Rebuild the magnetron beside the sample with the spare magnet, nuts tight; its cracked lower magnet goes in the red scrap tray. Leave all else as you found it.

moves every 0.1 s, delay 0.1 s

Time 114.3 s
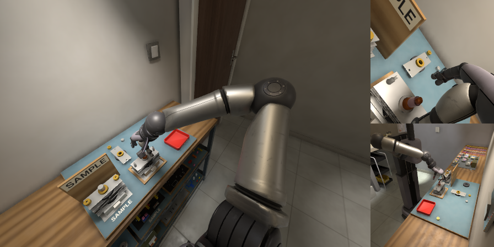C542 R458607334500600501413500549081t512492604i518587605m504587605r490549596e549537317

Rr500516499
Rr500507499
R499504499499500500500t500509501i500495501m500495500r500497499
R498512499r500497499
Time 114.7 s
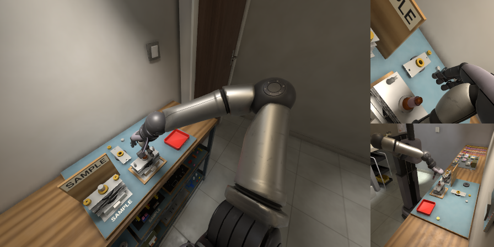C542 R458607334500600501413500549081t512490603i518589604m503589605r490587603e549538317

R498522499499501500500i500494501
R498529499i500495500m500495500r500497500
R499533499i500496500m500495500
R499534499t500501500i500500501m499500500
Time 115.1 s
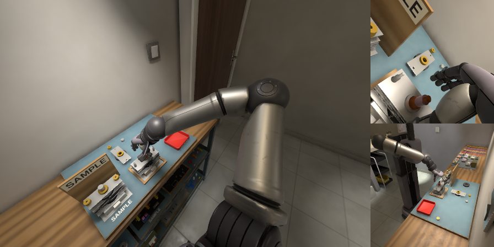C542 R458613334500600500413500550072t512499604i518582605m504584605r490583602e547539319

R500531498t501500500i500499500m500498500
R500524499t500499500
R500516499t500506500i500493499m500491500r500492500
Rt500506500i500491499m500488500r500489500
